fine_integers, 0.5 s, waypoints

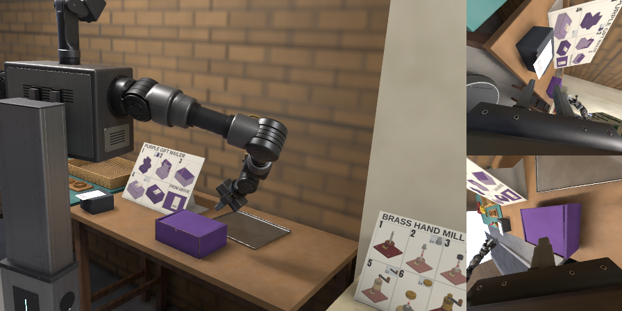R 385 -368 186, 27 66 -71, -2 -73 -68, 0. L 387 414 135, 46 -78 -42, 16 -40 90, 36. Base. Camera -987 -1004 787, 89 38 -25, 40 -91 5
38518,-36783,18607,-23734,1493,-3121,0,38668,41414,13550,19724,4737,3828,3642,0,0,0

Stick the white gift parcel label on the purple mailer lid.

38502,-36779,18601,-23736,1500,-3117,44,40906,37652,8826,16801,5061,4387,3233,-5,-1,1
